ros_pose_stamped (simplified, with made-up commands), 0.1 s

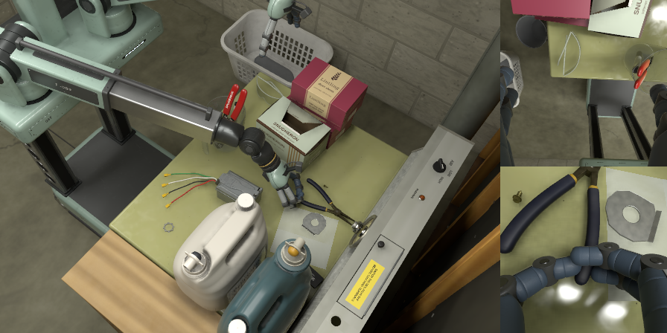R 859 80 8, 67 9 -73, 37 -90 23, 0, tips 0 -11 130, 12 -2 126, -12 14 131. L 598 304 324, 1 0 -100, 0 -100 0, 126, tips 0 75 145, 12 -74 147, -12 -74 147. Camera 1106 -534 1256, -30 42 -86, 80 60 2
right_pose: {position: {x: 0.8589, y: 0.0799, z: 0.0084}, orientation: {x: 0.905, y: 0.219, z: 0.363, w: 0.037}}
right_gripper: {position: 0.0000}
right_thumb: {thumb_x: 0.0000, thumb_y: -0.0107, thumb_z: 0.1296}
right_index: {index_x: 0.0115, index_y: -0.0023, index_z: 0.1256}
right_middle: {middle_x: -0.0115, middle_y: 0.0136, middle_z: 0.1314}
left_pose: {position: {x: 0.5978, y: 0.3042, z: 0.3236}, orientation: {x: -1.000, y: 0.000, z: -0.004, w: 0.001}}
left_gripper: {position: 0.1261}
left_thumb: {thumb_x: 0.0000, thumb_y: 0.0752, thumb_z: 0.1454}
left_index: {index_x: 0.0115, index_y: -0.0741, index_z: 0.1465}
left_middle: {middle_x: -0.0115, middle_y: -0.0741, middle_z: 0.1465}

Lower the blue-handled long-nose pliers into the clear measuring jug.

right_pose: {position: {x: 0.8591, y: 0.0803, z: 0.0100}, orientation: {x: 0.904, y: 0.221, z: 0.363, w: 0.036}}
right_thumb: {thumb_x: 0.0000, thumb_y: 0.0065, thumb_z: 0.1157}
right_index: {index_x: 0.0115, index_y: -0.0083, index_z: 0.1217}
right_middle: {middle_x: -0.0115, middle_y: -0.0076, middle_z: 0.1192}
left_pose: {position: {x: 0.5982, y: 0.3042, z: 0.3234}, orientation: {x: -1.000, y: 0.000, z: -0.004, w: 0.001}}
